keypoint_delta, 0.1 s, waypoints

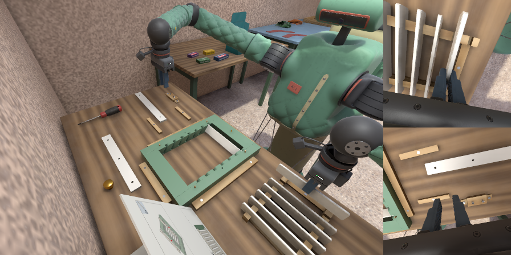R -113 374 712, 1 100 -1, -62 1 78, 22. L 355 458 261, -1 100 0, 79 1 62, 6. Camera 532, 2 67 75, 100 -3 0

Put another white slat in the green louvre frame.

R499500500 L479480520498500496507500504
